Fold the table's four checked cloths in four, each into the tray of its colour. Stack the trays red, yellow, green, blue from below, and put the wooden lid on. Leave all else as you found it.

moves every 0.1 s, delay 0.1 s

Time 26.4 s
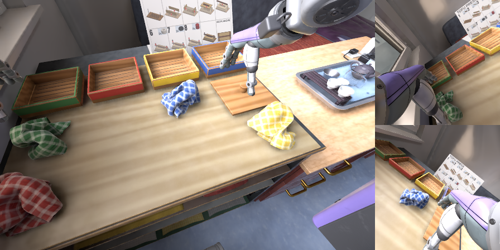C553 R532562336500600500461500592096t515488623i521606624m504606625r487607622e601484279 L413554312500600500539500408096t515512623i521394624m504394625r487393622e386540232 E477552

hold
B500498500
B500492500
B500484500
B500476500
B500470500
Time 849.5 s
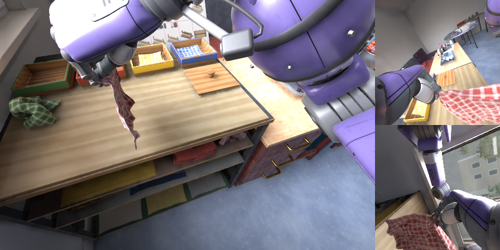C550 R470536305463581546412485455000t515557620i523558627m503546622r487547622e564546297 L453535351518598505423517439000t513449621i523449626m503449627r487453622e409544288 E500550

R511511506501504500500 L512483494501498501500
R512513506501505500500 L513482493501498501500
R512513507500506499500 L512484493502498501500
R511513507500506499500 L512485493502497500500i495527486
R510513507500505500500 L512487493501497500500
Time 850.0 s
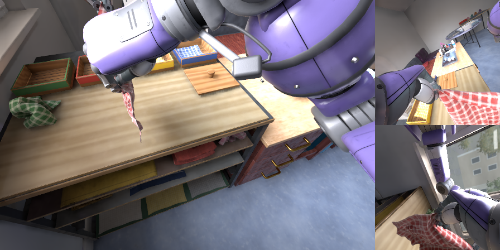C550 R475542308467581549409486462000t515557620i523558627m503546622r487547622e570550295 L459527348516598508425517436000t513449621i523449626m503449627r487453622e411540290 E500550

R509513508500505500500 L512488493501498501500
R509513509500505500500 L512489494501498501500i495528485
R508514510500506500500 L511490494
R507514511500506500500 L511490494500498500500i495527485
R506514514500506500500 L511491493501497501500
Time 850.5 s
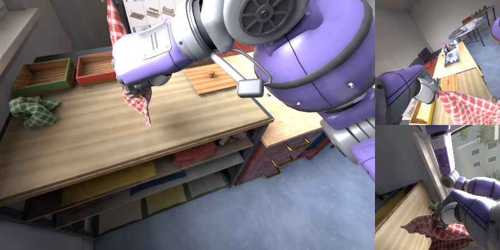C550 R480548312471581552406486470000t515557620i523558627m503546622r487547622e575555291 L465522345515598510427518434000t513449621i523450626m503449627r487453622e413537291 E500550

R505514516500506500500 L511492493501497501500
R504515517500506500500 L510493494501498501500
R503514516500505500500 L509494494501498500500
R503512514500505500500 L508496495e500494501
R502508511 L506497496500499500500e495493498
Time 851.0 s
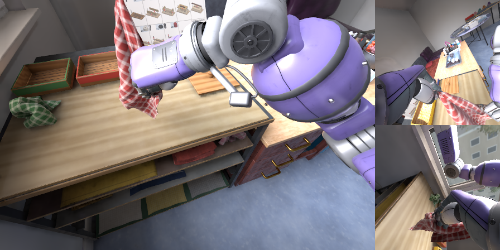C550 R483555320477581554403486480000t515557620i523558627m503546622r487547622e577559289 L470517342513598512430518431000t512448620i522451625m503448628r487453622e416535293 E500550

R501505506501502500500 Le497494499
hold
hold
hold
L500499500
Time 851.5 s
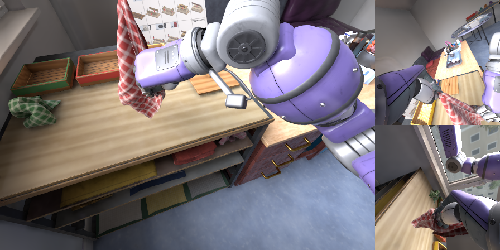C550 R484558324479580556402486484000t515557620i523558627m503546622r487547622e578560288 L472516341513598513431518430000t513448620i522451625m503448628r487453622e414533292 E500550

Rt505525483i495472487m502496497r500501500
Rt503507494i497484493m501503500r500508501
Rt501482502i498501498m500512502r499518502
Rt500473504i498508499m500517503r500513500
Rt500468506i498508499m500518504r501510499
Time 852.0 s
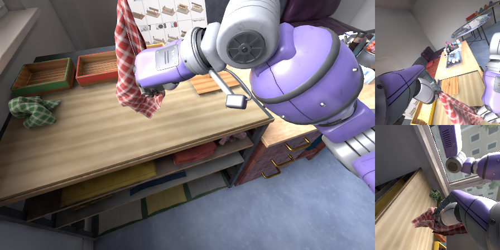C550 R484558324479580556402486484000t516557620i524558627m504547622r487550622e578560288 L472516341513598513431518430000t513448620i522451625m503448628r487453622e414533292 E500550

Rt498466506i497504498m501520504r501511499 Li495525486
Rt499486501i498501499m501509501r500506500
Rt499499500i499499500m500502500r500503500
Rt500505500
Rt500505500m500497500r500499500
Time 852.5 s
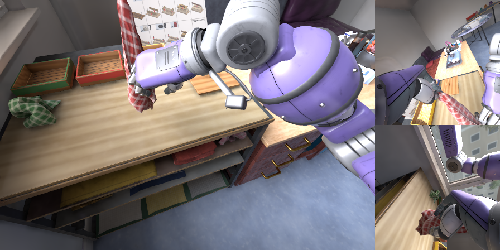C550 R484558324479580556402486484030t515523624i520567625m504568625r488567621e578560288 L472516341513598513431518430000t513448620i523451625m503448628r487453622e414533292 E500550

hold
hold
hold
hold
hold
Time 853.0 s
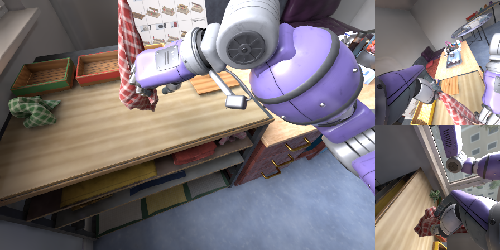C550 R484558324479580556402486484023t515528624i521565626m504565625r488566621e578560288 L472516341513598512431518430000t513448620i523451625m503448628r487453622e414533292 E500550

R503498497497503500500
R506497493494506500500m499499500
R511495490492509500500
R514494488490512501500
R515494488488513501500m500501500
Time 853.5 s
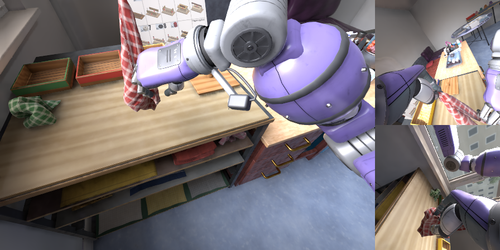C550 R486557321483584551401485492022t515528624i521565626m504565625r488566621e578559288 L472516341513598512431518430000t513448620i523451625m503448628r487453622e414533292 E500550

R514495490487514501500
R512497495488513502500
R511499497488512504500m501500500
R512500499488512505500
R512501500488512506500
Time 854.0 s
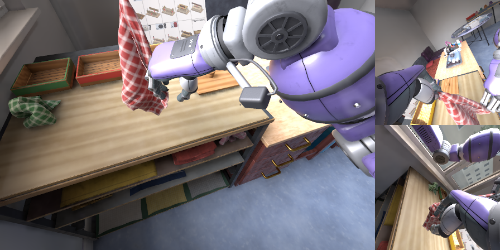C550 R493555316489593536403482519023t515528624i521565626m504566625r488566621e581558288 L472516341513598512431518430000t513448620i523451625m503448628r487453622e415533292 E500550

R512501500488512506500
R512501501488512506500
R512501501488512506500
R511502501488512506500
R511502502488512506500
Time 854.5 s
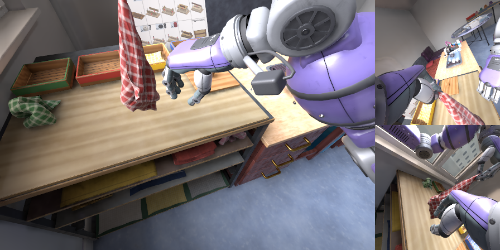C550 R499556316484597518412478543023t515528624i521565626m504565625r488566621e585560284 L472516341513598512431518430000t513448620i523451625m503448628r487453622e414533292 E500550

R511502503488512506500
R511502502488512506500
R511502502488512506500
R510503503488512506500
R510503504488512506500
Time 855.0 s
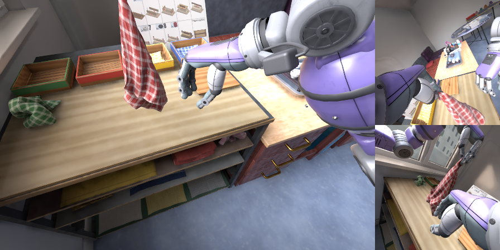C550 R505557316475597501427481565023t515528624i521565626m504565625r488566621e589563280 L472516341513598512431518430000t513448620i523451625m503448628r487453622e414533292 E500550

R509502504489512507500
R509502504490512507500
R509503504491512509500
R509504504493512512500
R509505503495512513500
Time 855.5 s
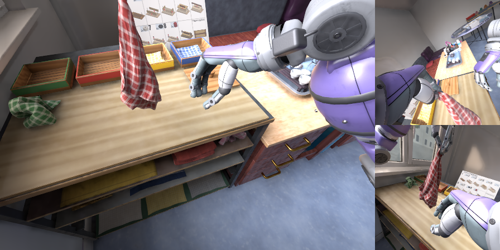C550 R509558317461592489445487582023t515528624i521565626m504565625r488566621e592566276 L472516341513598512431518430000t513448620i523451625m503448628r487453622e414533292 E500550

R509505503496512513500
R509505503495512513500
R508505504495511513500
R508506504495511513500
R508507505495512512500
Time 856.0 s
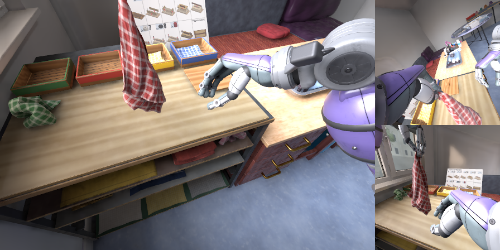C550 R512560319441580492465484592023t515528624i521565626m504565625r488566621e596574265 L472516341513598512431518430000t513448620i523451625m503448628r487453622e414533292 E500550

R507507504495512512500
R506507504495512513500
R506507504495512513500
R506507505495512513500
R505507505495511513500
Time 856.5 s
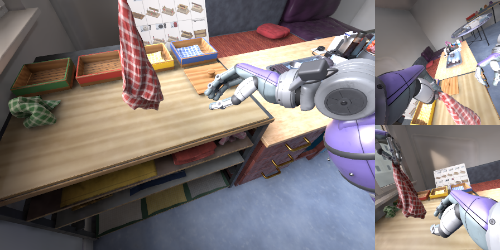C550 R516563322422562501491488599023t515528624i521565626m504565625r488566621e597582253 L472516341513598512431518430000t513448620i523451625m503448628r487453622e414533292 E500550

R505508506495511513500
R504508506495512512500
R504509506495512512500
R503507505497509510500
R502505504498507507500
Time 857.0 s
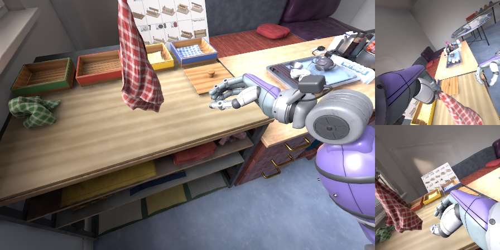C550 R518566325411544513513497599023t515528624i521565626m504565625r488566621e591591243 L472516341513598512431518430000t513448620i523451625m503448628r487453622e414533292 E500550

R501503502498504504500
hold
R500500500500500500500
hold
L500500500500499501500
L500500500500497501500
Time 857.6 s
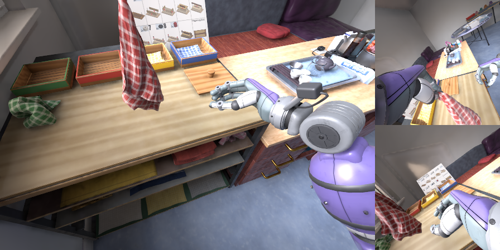C550 R518567326409538518520501598023t515528624i521565626m504565625r488566621e588594240 L472516341513598512431518430000t513448620i523451625m503448628r487453622e414533292 E500550

R500500499500501500500 L501500500500495500500
L500500501501492499500
R499500498501502501500 L500500501501490500500
R499500498501502501500 L501500501501489500500
R499500498500502501500 L501499500500488500500
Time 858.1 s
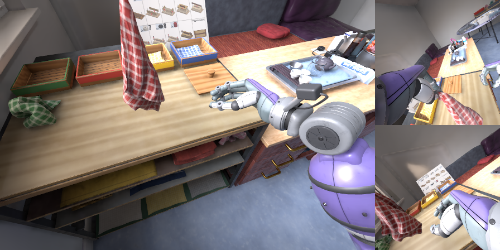C550 R518567326409538519521501598023t515528624i521565626m504565625r488566621e588594240 L472516341512598514437518424000t513448620i523451625m503448628r487453622e414533292 E500550

R499500498500502501500 L501499501500488500500e496493498
R499500498500503500500 L501499501501489500500e493490496
R499500498 L500500501501489500500
R499500498501502501500 L500501501501488500500
R499501499501502501500 L501501501500488500500
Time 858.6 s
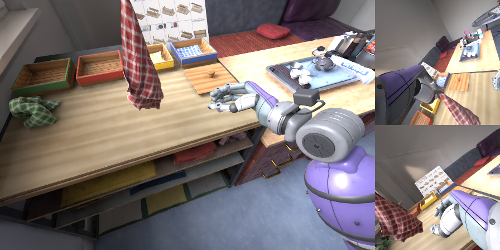C550 R518567325410537524525500597023t515528624i521565626m504565625r488566621e586596238 L472516342508598517456519412000t513448620i523451625m503447628r487453622e413530292 E500550

R499500499500502501500 L502500500500489500500e498491499
R498500498500502500500 L501499500501489500500e495487497
R498500498500502500500 L500499501501488500500
R498500499500502501500 L501499501501488500500e499489499
R499500499500502501500 L502500501501489500500e497485497
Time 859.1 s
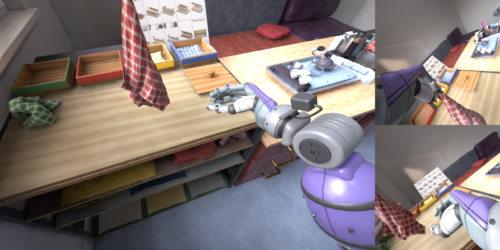C550 R517567325410535527529500596023t515528624i521565626m504565625r488566621e583598236 L472516342504598520475520405000t513448620i523450626m503448628r487453622e413525291 E500550

R498500499501502501500 L500500501501488500500e496484496
R498500499501502501500 L500500501500488499500e498484497
R498501499500503501500 L501500501500489500500e500484498
R498500499500503501500e493504497 L501500501501489500500e502483498
R498499499501502501500e494505497 L501500500501488500500e502482498
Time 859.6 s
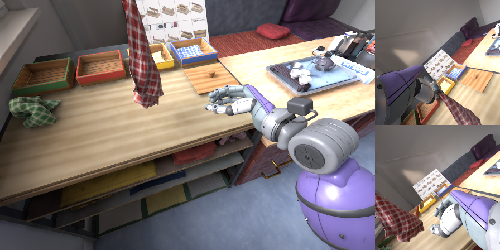C550 R516567324411533531533500594023t515528624i521565626m504565625r488566621e580599234 L473516343500598521495521402000t513448620i523450626m503448628r487453622e412517290 E500550

R498501499501502501500e493506497 L501501500500488500500e503483498
R498499499501502502500e492504496 L501499501501488500500e505481498
R498500499500502502500e492504496 L501500501501489500500e505482498
R498499499500503501500e492503497 L501500501501488500500e507482498
R497499499501503501500 L501500501500488501500e508481498
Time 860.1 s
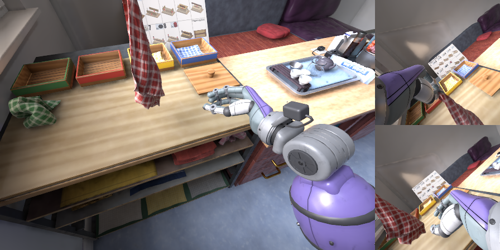C550 R515567324411531535536499593023t515528624i521565626m504565625r488566621e576601233 L473516343496597522515523404000t513448620i523450626m503448628r487453622e414508289 E500550

R497499499501502502500 L501500501500489501500e509484499
R497500500501502502500 L501500501501489500500e509483498
R497499500500503501500 L501500501501489500500
R497499500500503501500 L501499501501488500500e511487500
R497499500501502501500 L501500501501488500500e512486499
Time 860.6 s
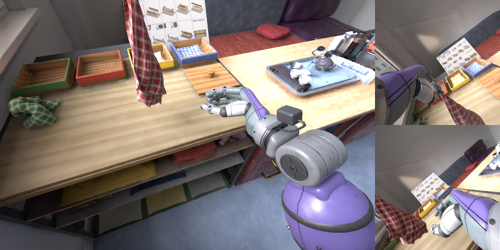C550 R514566324413528540541499591023t515528624i521565626m504565625r488566621e571603231 L473516344491597522535524409000t513448620i523450626m503448628r487453622e418500288 E500550

R497500500501502501500 L501500501501489500500
R498499499500502501500 L500500501500491500500
R499499500500502501500 L500500501500493500500
R499500500
hold
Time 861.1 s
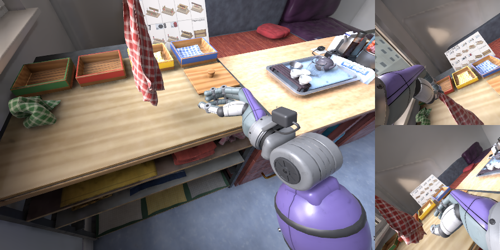C550 R513566324414526543544499590023t515528624i521565626m504565625r488566621e567604230 L473516344487597521550524417000t513448620i523449626m503448628r487453622e423495289 E500550

hold
hold
hold
hold
hold
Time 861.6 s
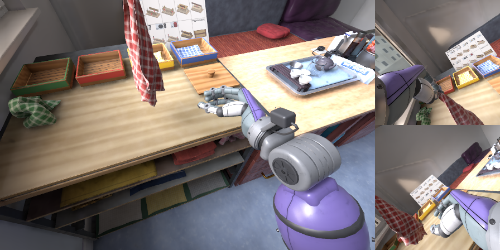C550 R512566324414526543545499589023t515528624i521565626m504565625r488566621e567604230 L473516344487597521551524417000t513448620i523449626m503448628r487453622e424495289 E500550

hold
hold
hold
hold
hold
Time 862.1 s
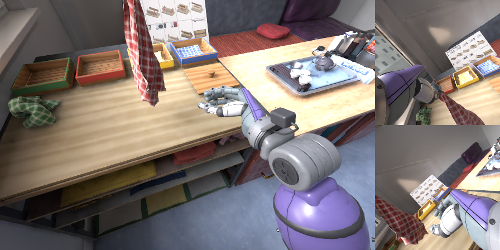C550 R512566324414526543545499589023t515528624i521565626m504565625r488566621e567604230 L473516344487597521551524417000t513448620i523449626m503448628r487453622e424495289 E500550

hold
hold
hold
hold
hold
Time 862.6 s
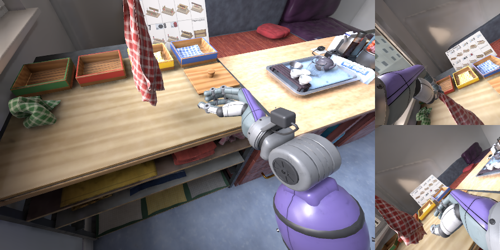C550 R512566324414526543545499589023t515528624i521565626m504565625r488566621e567604230 L473516344487597521551524417000t513448620i523449626m503448628r487453622e424495289 E500550

hold
R492498500500502501500t500498500i500502500m500502500r500502500
R484495500501505501500e480504503
R474492499501508501500e473504506
R469490499501510502500e468503509
R467490499501512503500e462502507
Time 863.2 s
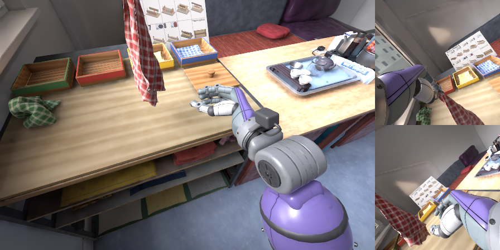C550 R507564324416525549550499586026t515526624i521567626m504567625r488568621e560606231 L473516344487597521551524417000t513448620i523449626m503448628r487453622e424495289 E500550

R469492499501512502500e462501505
R473493499501512502500e465499503
R475494499501513502500e467498503
R477495498501514501500e469497502
R479496498501515501500e471496504
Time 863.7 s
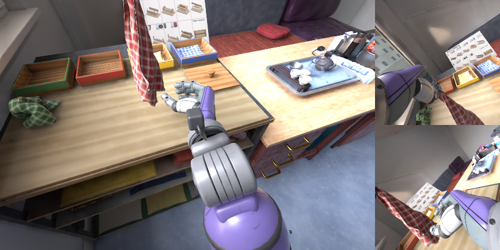C550 R492560324428521566568501573027t515526624i521567626m504567625r488568621e541606234 L473516344487597521551524417000t513448620i523449626m503448628r487453622e424495289 E500550

R480497499502516501500e473494506
R482498499502516501500e477494509
R487498499501513501500e483494509
R491499499501509501500e488495508
R496500499500504500500e494498504
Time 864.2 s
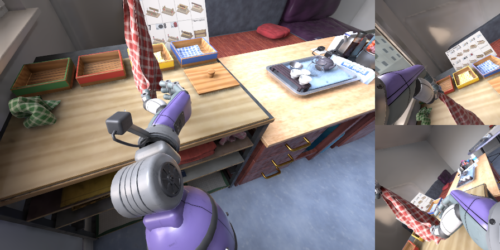C550 R483558324448518584585500553027t515526624i521567626m504567625r488568621e528603237 L473516344487597521551524417000t513448620i523449626m503448628r487453622e424495289 E500550

R499500500500502500500e498500502
hold
hold
R499501503e502499505
R497502506e504498511
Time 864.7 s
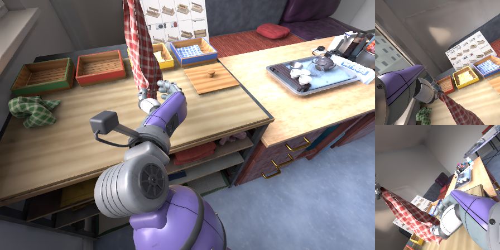C550 R482558324452517586587500549027t515526624i521567626m504567625r488568621e527602239 L473516344487597521551524417000t513448620i523449626m503448628r487453622e424495289 E500550

R494502511e506497519
R492502513500499499500e507495524
R492502515e507494526
R493503514e507493524
R494503512e505493520
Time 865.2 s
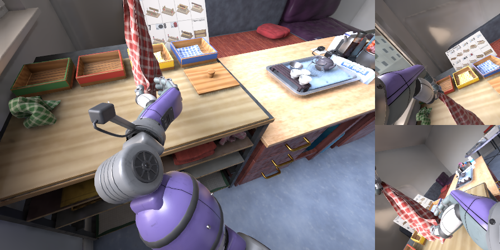C550 R479559329451517585587500550027t515526624i521567626m504567625r488568621e530600248 L473516344487597521551524417000t513448620i523449626m503448628r487453622e424495289 E500550

R495501508e503495515
R497501504e502497509
hold
hold
R501500500
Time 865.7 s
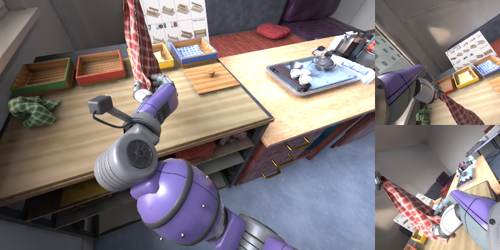C550 R477560333451517585587500550027t515526624i521567626m504567625r488568621e532598255 L473516344487597521551524417000t513448620i523449626m503448628r487453622e424495289 E500550

hold
hold
hold
hold
hold
